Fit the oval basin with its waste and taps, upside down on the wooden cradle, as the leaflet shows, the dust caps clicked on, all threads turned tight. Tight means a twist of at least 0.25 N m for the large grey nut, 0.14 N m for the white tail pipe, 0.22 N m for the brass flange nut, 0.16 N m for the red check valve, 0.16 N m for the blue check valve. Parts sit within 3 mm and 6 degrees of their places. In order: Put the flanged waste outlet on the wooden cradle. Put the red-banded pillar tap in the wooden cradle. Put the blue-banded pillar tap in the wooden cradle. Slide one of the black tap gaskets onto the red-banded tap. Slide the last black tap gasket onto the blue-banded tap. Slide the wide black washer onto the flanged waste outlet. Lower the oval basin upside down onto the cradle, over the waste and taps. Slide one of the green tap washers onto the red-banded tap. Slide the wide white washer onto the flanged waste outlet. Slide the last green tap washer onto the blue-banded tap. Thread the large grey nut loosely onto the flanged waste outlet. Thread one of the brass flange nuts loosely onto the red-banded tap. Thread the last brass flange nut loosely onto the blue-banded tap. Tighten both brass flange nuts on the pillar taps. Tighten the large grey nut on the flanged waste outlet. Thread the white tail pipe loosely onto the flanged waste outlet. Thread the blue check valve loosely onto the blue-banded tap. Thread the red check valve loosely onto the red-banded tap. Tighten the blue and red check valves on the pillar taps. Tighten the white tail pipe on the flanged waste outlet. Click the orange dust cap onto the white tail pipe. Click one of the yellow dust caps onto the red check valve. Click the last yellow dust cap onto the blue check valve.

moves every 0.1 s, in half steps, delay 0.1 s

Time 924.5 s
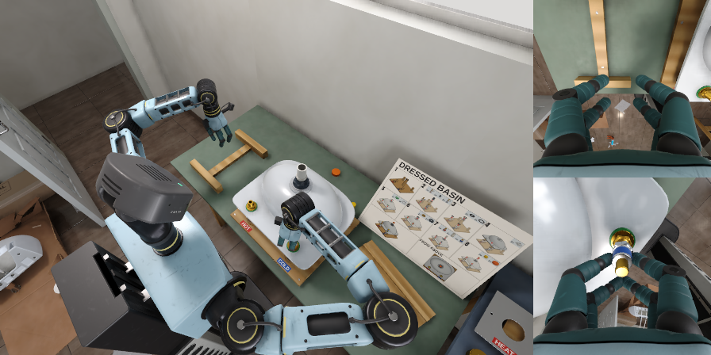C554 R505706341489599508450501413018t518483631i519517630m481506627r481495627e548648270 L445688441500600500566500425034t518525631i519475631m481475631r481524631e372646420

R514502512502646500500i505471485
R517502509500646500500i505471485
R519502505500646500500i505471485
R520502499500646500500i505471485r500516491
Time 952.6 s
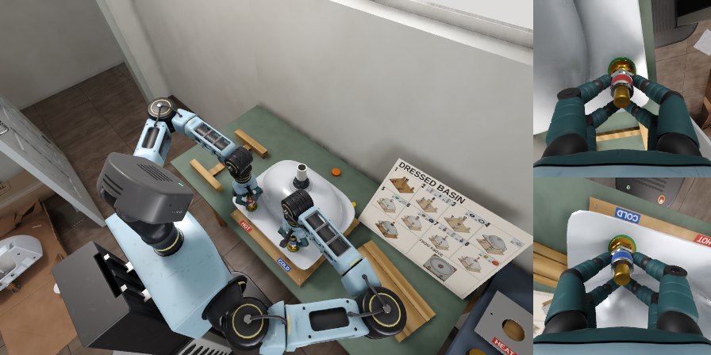C554 R512711343500600500419500559022t519481631i519519631m481507627r481492627e548660275 L471711385500600500403500475022t519518631i519480631m481492627r481508627e408642426

L520500499500634500500i501511497m500498501r500502501
L514500498500596500500t500491498i501514496m500501500r500499500
Rt500509498i499487496m500500499r500500499 L507500497500552498500t500491497i501514495m500503499r500497499
Rt500508498i499488496m500501500r500499500 Li501514495
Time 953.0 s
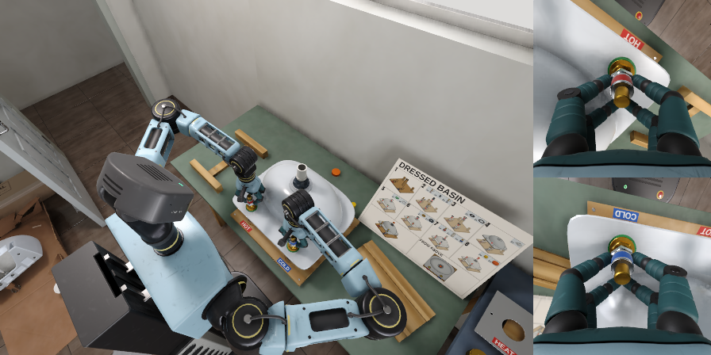C554 R512711343500600500421500561022t519481631i519519631m481507627r481492627e548660275 L474711385500600500406500535022t519519631i519481631m481491628r481508628e411644426

Ri499489497m500502501r500498501 Li501512496m500501500r500499500
Rt500507498i499490497m500502501r500498501 Lt500493498i501511497m500498501r500502501
R498500500m500502501r500498501 Li501510497r500503501
R498500500500498500500t500503499i500495498m500501500r500499500 Lt500497499i500505498m500499500r500501500
Rt500501500i500499500m500499499r500501499 L500498500500498500500t500499500i500501500m500501499r500499499
R500500500500496500500t500498500i500502500m500501500r500499500 L500500502500496500500t500502500i500498500m500499500r500500499
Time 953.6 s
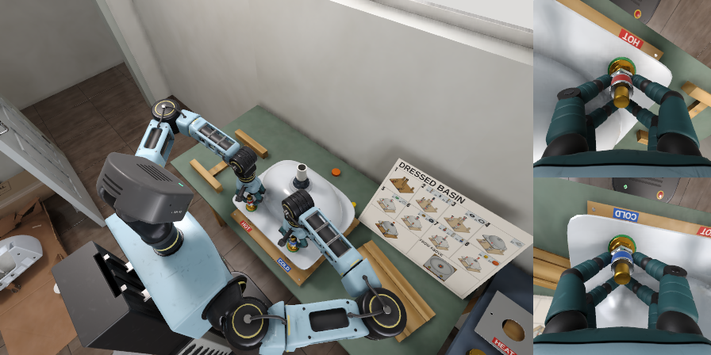C554 R512711343500600500421500561023t519481631i519520631m481509628r481490628e548660275 L474711385500600500407500537023t519519631i519480631m481491628r481509628e411644426

R500500500500494500500t500496500i500504500m500504500r500496500 L500500502500494500500t500504500i500496500m500496500r500503500
R496500501500468500500t500491500i500509500m500513502r500488502 L494500501500468500500t500509500i500491500m500488502r500513502e496494499
R487500504500424500500t500493500m500514503r500487503 L486498500500424500500i500493500m500486503r500515503
R479498503500384500500t500496500i500503500m500513503r500488503 L480498499500382500500t500504500i500497500m500487503r500513503
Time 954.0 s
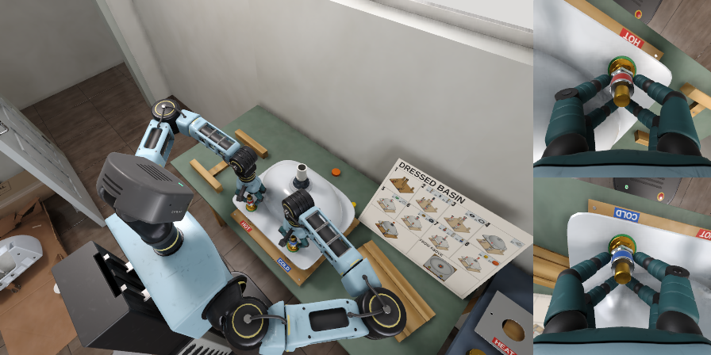C554 R512711343500600500415500552035t519474632i519526631m481515629r481484629e548660276 L474711385500600500404500527035t519526631i519474631m481485629r481515628e410643426

R475498502500360500500r500492502 L476498496500358500500r500509502e482492501
R474498498500352500500t500501500m500505501 L475500492500350500500m500495501
R475500494500350500500m500503500r500497500 L478500486500348500500m500497500
R477500488502348500500e499492504 L480500483500348500500
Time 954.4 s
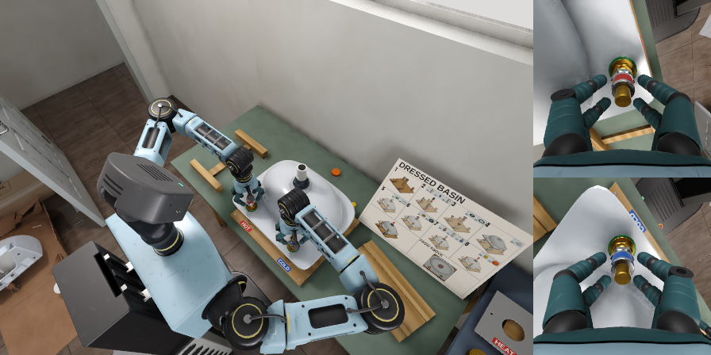C554 R508711343500600500403500477039t519472632i519527631m481525631r481475631e547660278 L470711384500600500413500450039t519528631i519473631m481475631r481526631e407642426

R480500483502348500500e500486498 L485498479500348500500r500501500
R485498479502348500500e502490490 L489498476500346500500
R488498476500348500500e502494488 L494498473500346500500
R494498475500350500500e503496482 L500500474498346500500
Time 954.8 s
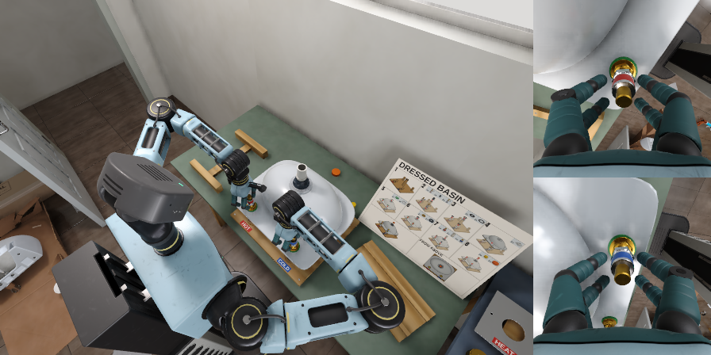C554 R505711341500600500456500410038t519473632i519527631m481527631r481473631e548658277 L468711381500600500484500401039t519528631i519473631m481473631r481526631e408642426

R498500473500350500500e504496476 L506500475498348500500
R504500474500350500500e502496476 L512500477500348500500
R508500477500348500500e502492476 L515498480500348500500
R513498480500348500500 L519498485500346500500
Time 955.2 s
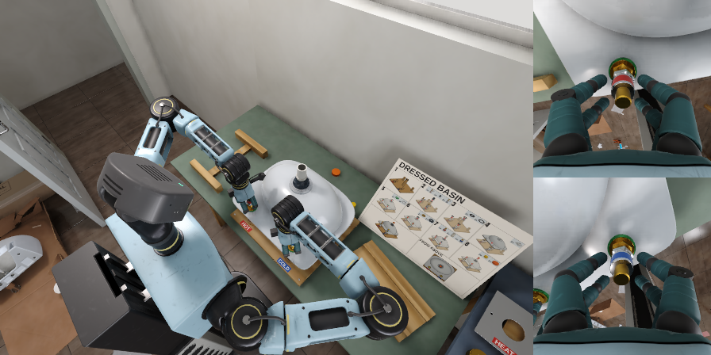C554 R505711337500600500541500409038t519473632i519527631m481527631r481473631e548657273 L469711377500600500566500425039t519528631i519473631m481473631r481527631e412641425

R517498482500348500500 L520498489500346500500e527494494
R520498487500348500500 L521500493500346500500e523492495
R521500493500348500500 L522500499500348500500e519490495
R523500497500348500500 L521500505500348498500
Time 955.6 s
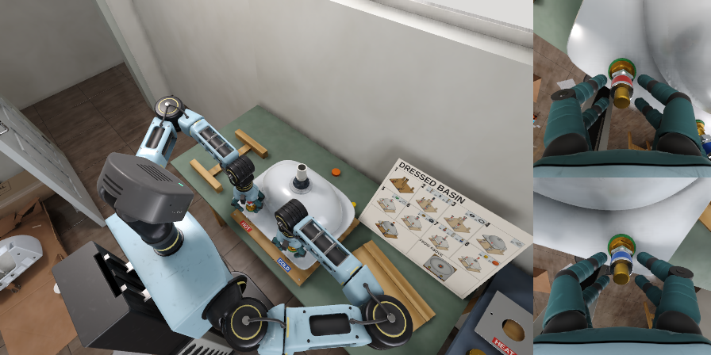C554 R508711334500600500596500473038t519473632i519527631m481527631r481473631e548656269 L473711376500600500600500504039t519528631i519473631m481473631r481527631e417640424

R522500503500348500500 L521498511500348498500
R521498507502348500500 L516498515500348500500
R518498513502348500500 L513498518500348500500
R516500517500348500500e501494508 L507500519500346500500e498496500
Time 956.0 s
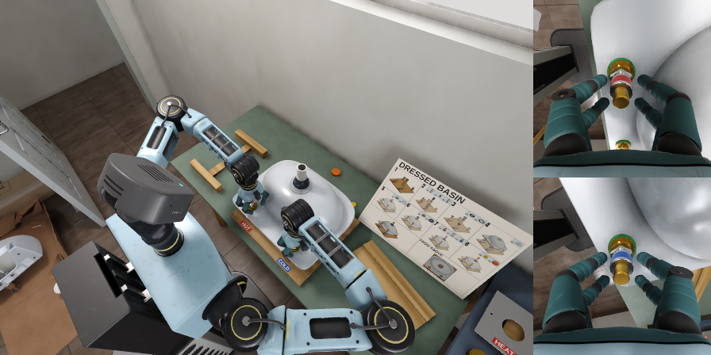C554 R512711335500600500582500557038t519473632i519527631m481527631r481473631e548656268 L476711378500600500561500579039t519528631i519473631m481473631r481527631e418639424

R511500520500348500500e502492516 L503500523500346500500e492490501
R505500517500376500500 L499500518500374500500
R502498510500422500500 L498500512500420500500
R499498504
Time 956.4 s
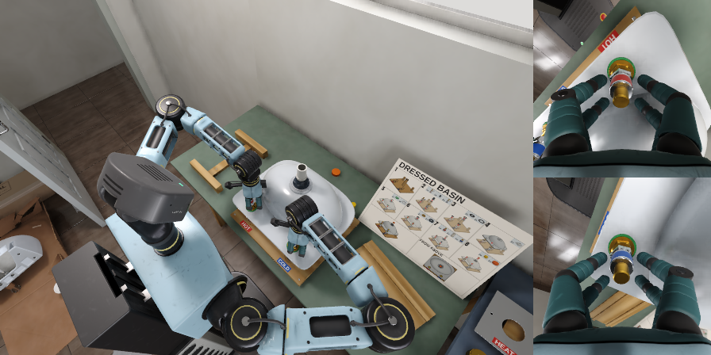C554 R514711338499600500516500599038t519473632i519527631m481527631r481473631e548655270 L477711381500600500484500599039t519528631i519473631m481473631r481527631e416638424

hold
hold
hold
R498500500t500506499i500495500m500494500r500505500 L498498498500502498500t500494500i500505500m500506500r500495500
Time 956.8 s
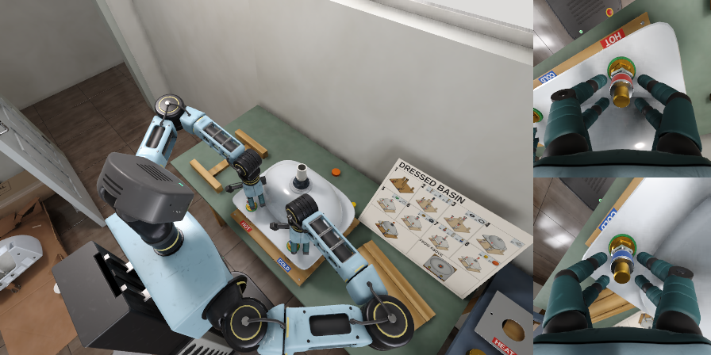C554 R514711338500600500507500600038t519473632i519527631m481527631r481473631e548655270 L477711382500600500475500597039t519528631i519473631m481473631r481527631e416638424

R498500500500504498500m500490500 L498498498500504498500t500489500m500510500r500490500
Rt500506500i500495500m500495500r500505500 L498498498500506500500t500494500i500505500m500505500r500496500
R498500498500506500500t500505500i500495500m500495500r500505500 L498498498500508500500t500495500i500506500m500505500r500496500
R498500498502510500500t500504500i500495500m500497500r500505500 L499498496500510500500t500499500i500505500m500503500r500497500
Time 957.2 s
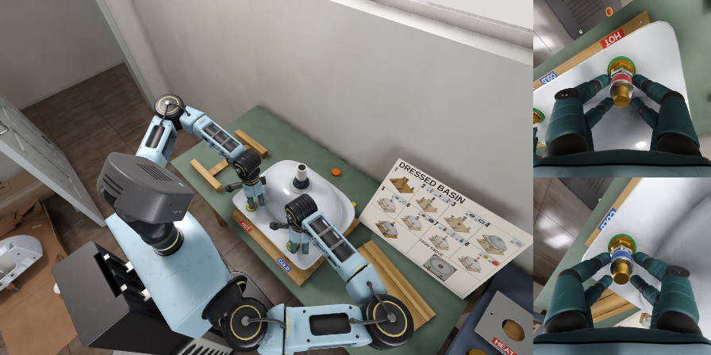C554 R514711339500600500509500600026t519479631i519522631m481520631r481479631e548655270 L477711382500600500478500597026t519520631i519478631m481480631r481520631e416638424

R499500496502522500500t500503499i500496499m500496499r500503499 L499498494500520500500t500495498i500506498m500505498r500495498
R496498489500560500500t500510497i500485495m500486495r500514495 L498500488500560500500t500487495i500517493m500516494r500483494
R492498485500602500500t500517493i500475489m500476489r500524489 L497500481500602500500t500480491i500527487m500525488r500475488
R487500482500632500500t500519492i500472487m500476488r500524488 L493500477500634500500t500482492i500525488m500520490r500480490
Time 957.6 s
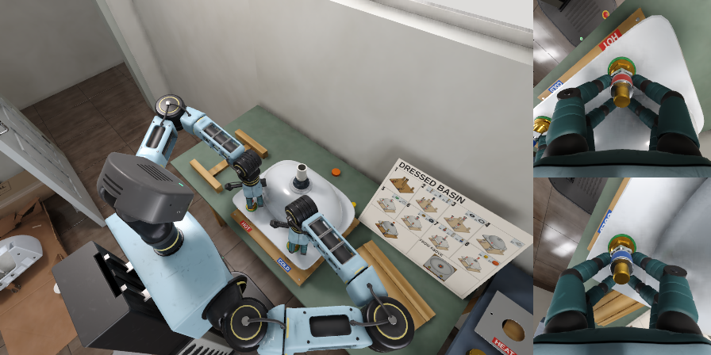C554 R514711337500600500537500593021t518481631i519518631m481507627r481492627e548656269 L477711380500600500506500600021t519518631i519481631m481494626r481506626e417639424

R483500481500644500500t500520492m500485492r500515493 L489498476500646500500t500483493i500523490m500511495r500490495e509500497
R478498485500650500500t500517494i500477490m500490495r500510496e501502496 L485498479500650500500t499485495i500521492m500507497r500493497
R475498490500650500500t500515495i500480492m500493497r500507497e502500500 L480498483500650500500t499486495i500519493m500506498r500494498
R475498494500652500500t500514496i500481493m500494498r500506498e501498508 L478498486500652500500t500487496i500518493m500505498r500495498
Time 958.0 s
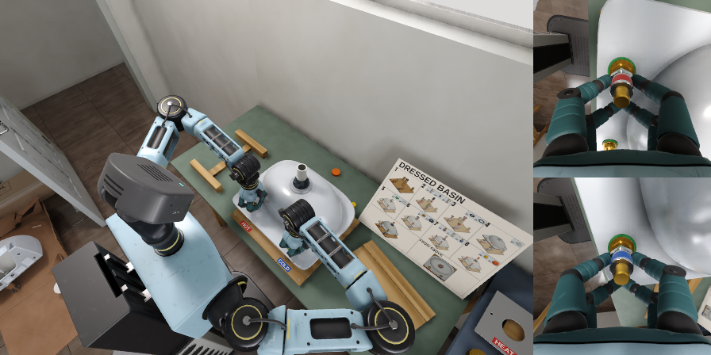C554 R511711334500600500594500534021t518481631i519518631m481505626r481494627e548656268 L475711377500600500579500561021t519518631i519481631m481494627r481506626e418639424

R474500500500650500500t500512496i500483494m500496499r500504499 L475500490500652500500t500488496i500517494m500504499r500496499
R475500506500652500500t501511496i500485494m500497499r500502499 L474500496500652500500t500489497i500515495m500502499r500498499
R476500511500652500500t501510497i500487496m500499500r500500499 L473500502500652500500t500490497i500513496m500501500r500499500
R479500515500652500500t501508498i500490497m500501501r500498501 L474500508500650500500t500491497i500512496m500499500r500501500e475506506
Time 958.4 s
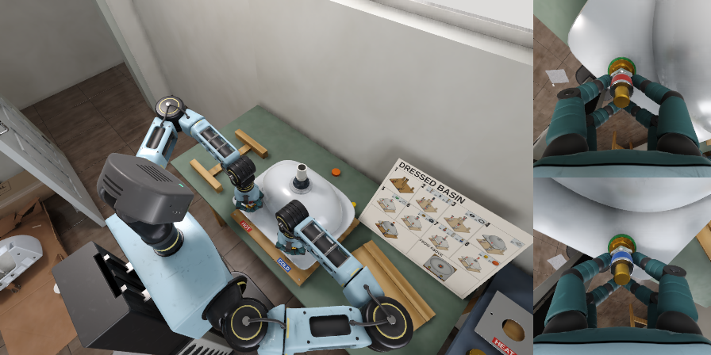C554 R507711335500600500586500450022t518481631i519519631m481506627r481492627e548657271 L472711376500600500598500478022t519518631i519480631m481494627r481507627e415641425

R485500518500650500500t500507498m500503501r500498501 L476500512500650500500t500492498i500510497m500498501r500502501e471500506
R489500521500650500500i500491497r500498501 L481500517500652500500t500493498i500509497m500497501r500503501
R492500523500650500500t500506499i500492498m500503501r500497501 L485500520500652500500i500508498m500497501r500503501
R498500524500652500500e499500522 L490500523502652500500t500493498i500507498m500497501r500503501
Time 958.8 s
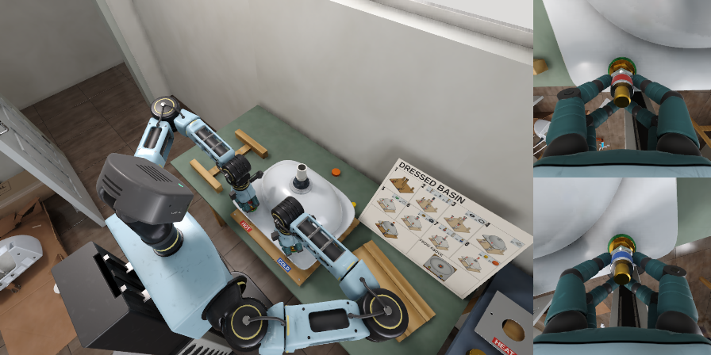C554 R505711338500600500517500402022t518481631i519519631m481508628r481490628e548659275 L468711378500600500545500411022t519519631i519480631m481491628r481509628e410641426

R503500523500652500500e497500522 L494500523502650498500
R509500522500652500500i500493498m500502501r500498501 L500500524500652500500i500508497m500499500r500501500
R513500518500650500500t500504499i499494498m500503501r500497501 L505500523500652500500t500492498i500509497m500501500r500499500
R518500515500650500500t500503499i499495498m500504501r500496501 L511500522500652500500i500510497m500502499r500498499e494500501
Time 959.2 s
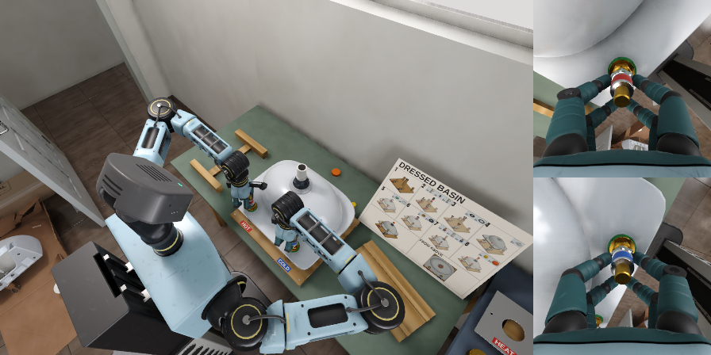C554 R506711342500600500435500424023t518481632i519520632m481510629r481488629e548659278 L468712382500600500460500408022t519519631i519480631m481490629r481511628e407643426

R521500511500650500500i499496499m500504501r500496501 L515500519502652500500t499491497i500511497m500503499r500497499
R521500505500650500500t501502499i499496499 L518500513502652500500i500510497m500502499r500498499
R522500501500650500500t501504499i499492498m500499500r500501500 L521500509502652500500t500492497i500509497m500501500r500500501
R521500495500650500500t500506497i499489496m500495498r500505498 L524500504500650500500t500493498m500499501r500501501e516502500
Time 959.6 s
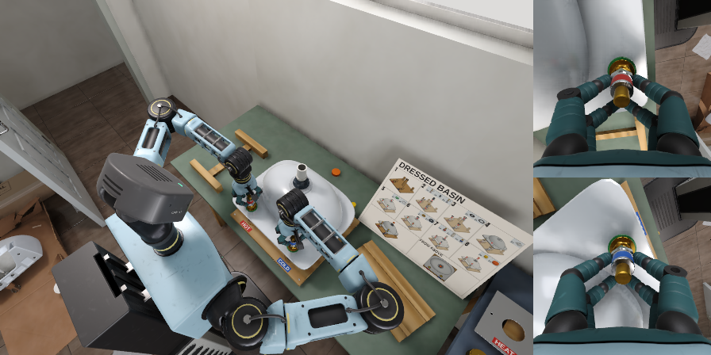C554 R509711344500600500400500500023t519481631i519521631m481514630r481484630e548660277 L471712385500600500404500472022t519518631i519480631m481492628r481509628e408643426

R519500493500644500500t500508497i499486495m500492497r500508497 L522500499500642500500i500509498m500498501r500502501e523502497
R513500492500604500500i499487496 L517498496500602500500e516498498
Rt500511497i499485495m500494498r500507498 L509498497500556498500i500508498
Ri499484495m500495498r500505498 L502498498500522498500t500494498m500498500r500501500
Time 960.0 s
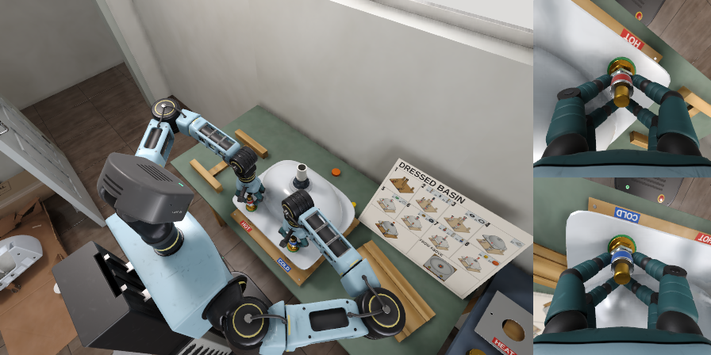C554 R512712343500600500420499561022t518481631i519519631m481506627r481492627e548661275 L474712385500600500406500535022t519519631i519480631m481490629r481510629e411643426

Ri499485495m500497499r500503499 Li500507497r500502500
Rt500509497i499487495m500499499r500501499
Rt500508497i499489496m500501500r500499500 Lt500493498i500508497m500501500r500499500
Rt500504499i500494498 L500500498500498500500t500497499i500504499m500501500r500499500
R498500500500498500500t500501500i500499500m500499500r500501500 L500500500500496500500t500501500i500500501
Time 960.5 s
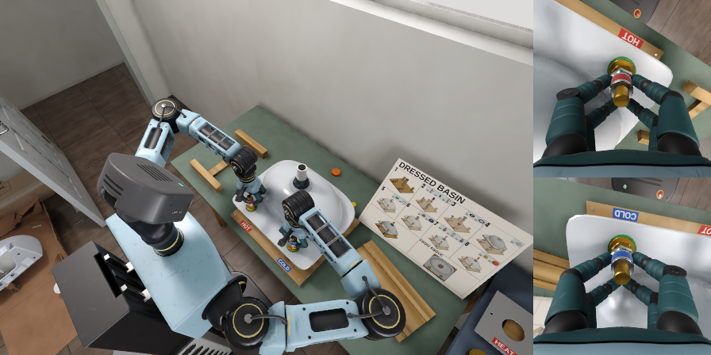C554 R512712343500600500422500562022t518481631i519519631m481507627r481492627e548661275 L474712385500600500407500538023t519519631i519480631m481489629r481511629e411643426

R498500500500496500500t500498500i500502500m500501500r500499500 L498500500500494500500t500502500i500498500m500497500r500502500
R498500500500494500500t500496500i500504500m500504500r500496500 L498498500500494500500t500504500i500496500m500495500r500505500
R494500501500470500500t500491500i500509500m500514502r500487502 L494500499500470500500t500508500i500491500m500488501r500512501
R487498504500428500500m500516503r500486503 L486500500500424500500i500494500m500488502r500512502
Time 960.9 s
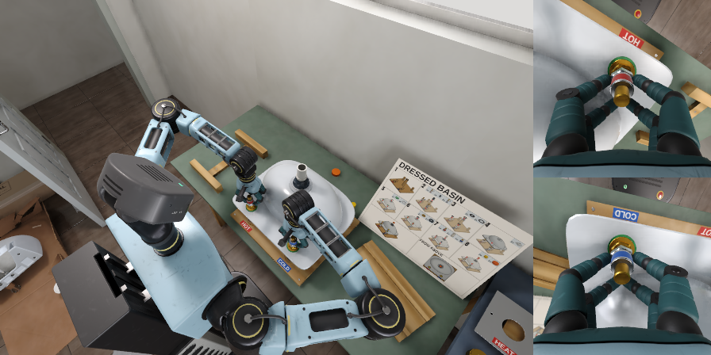C554 R512712343500600500420500560028t518478631i519522631m481509628r481489628e548661275 L474712385500600500406500535029t519522631i519477631m481486629r481514629e411643426

R481498505500390498500t500496500i500504500m500514503r500487503e499490518 L480500499500384500500t500504500i500497500m500489502r500510502
R477498503500366498500m500509502r500492502 L476498496500360500500r500506502
R476498498500358500500t500501500i500499500m500506501r500495501 L475498492500352500500m500496501r500504501e484494502
R477500494500356500500 L478498486500350500500e490492500
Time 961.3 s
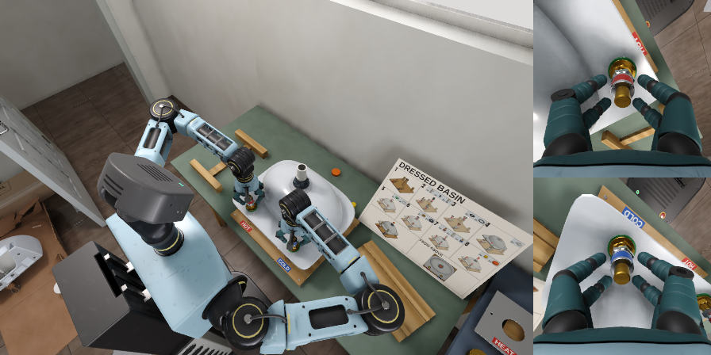C554 R509711344500600500400500503040t518472631i519528631m481524631r481476631e548660278 L471712385500600500404500472039t519528631i519472631m481475631r481525631e408643426

R477500488500356500500r500498500 L480500483500348500500e496492499
R480500485500356500500 L485500479500348500500m500499500e504496499
R485498481500356500500 L489500476500348500500e508496499
R487498480500356500500 L494498475498350500500e515496496
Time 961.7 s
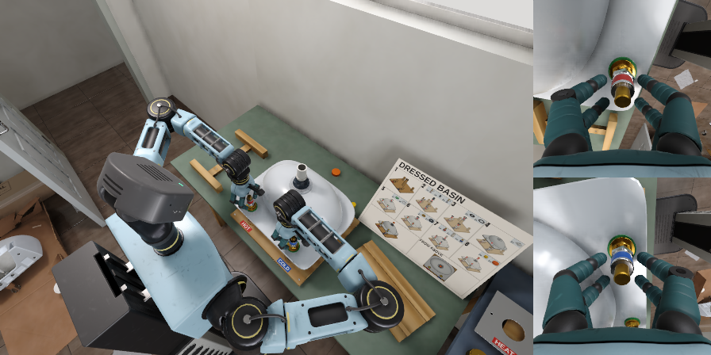C554 R506712342500600500431500428039t518473631i519527631m481527631r481473631e548659278 L468712382500600500460500408039t519528631i519472631m481473631r481526631e408642426

R491500478500356500500 L500498476498350500500
R495500477500356500500 L504498476500348500500
R500500476500356500500 L510500477500348500500
R506498477500356500500 L513500480500348500500e529496494
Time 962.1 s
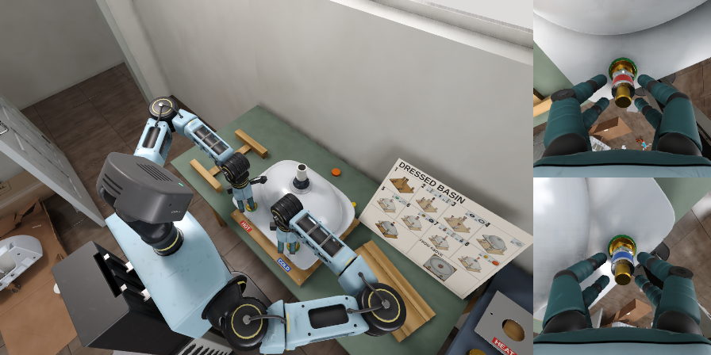C554 R505712339500600500507500400039t518473631i519527631m481527631r481473631e548658275 L468712378500600500545500411039t519528631i519472631m481473631r481527631e411642426

R510498477500356500500 L517500482500350500500e529494494
R513498480500356500500 L520500487500350500500e527490494
R517500484500354500500 L521498493500350498500e526492492
R520500489500354500500 L522498499500348498500e521496493
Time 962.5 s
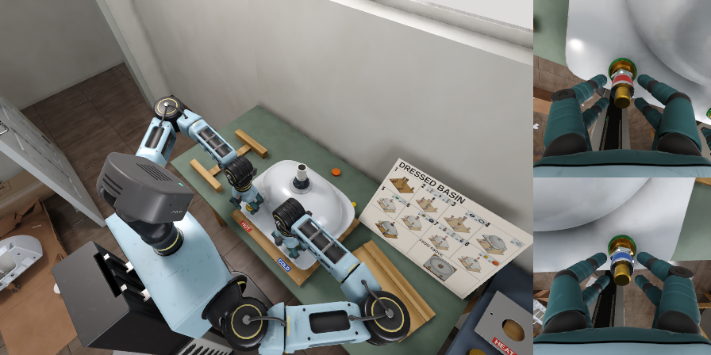C554 R506711335500600500579500439039t518473631i519527631m481527631r481473631e548657271 L471712376500600500597500477039t519528631i519472631m481473631r481527631e416640425

R521500493500356500500 L522498503500348500500e517494495
R520498499500356500500 L521500509500348500500
R520500503500356500500 L518500513500348500500
R519498507500356500500e501492496 L514500516500350498500
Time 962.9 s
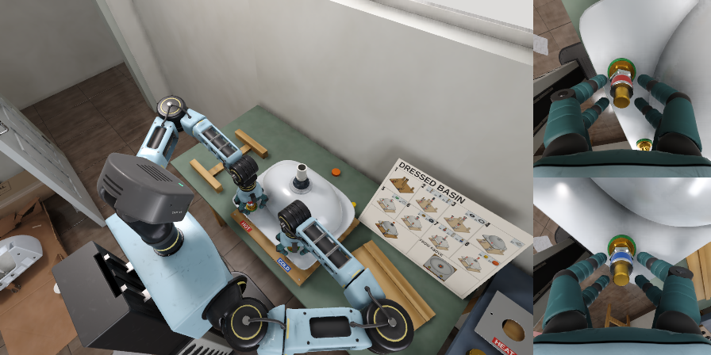C554 R510712334500600500598500518039t518473631i519527631m481527631r481473631e548657268 L475712377500600500580500560039t519528631i519472631m481473631r481527631e418640424

R517500511500356500500e499494504 L509498520500350498500
R514498514500356500500e501492508 L505498523500350500500
R509500518500354500500e500498516 L501500518500374500500
R507498521500354500500e502498516 L498500512500422500500
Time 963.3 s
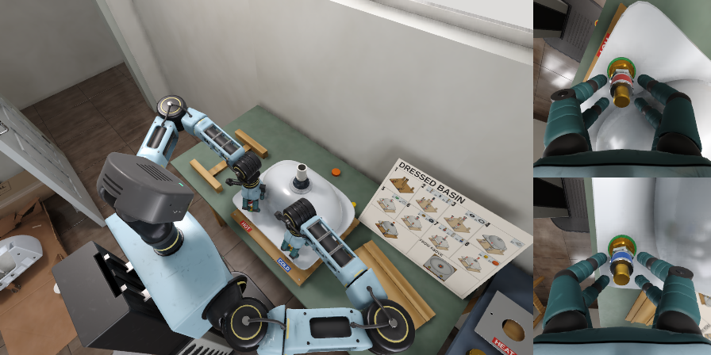C554 R513712336500600500553500585039t518473631i519527631m481527631r481473631e548656269 L477712380500600500506500600039t519528631i519472631m481473631r481527631e417639424

R503498519502380500500e500498516 L499498504500464500500
R500498510502426500500e498496512
R499500504
hold
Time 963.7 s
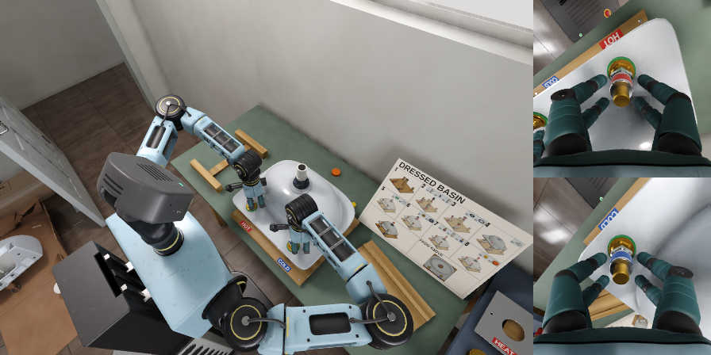C554 R514711339499600500494500600039t518473631i519527631m481527631r481473631e548655271 L477712381500600500482500598039t519528631i519472631m481473631r481527631e417638424

R498500500500498498500 L498500500
hold
hold
R498498498500502500500t500506500i500495500m500495500r500506500 L498500498500502498500t499494500i500506500m500506500r500495500
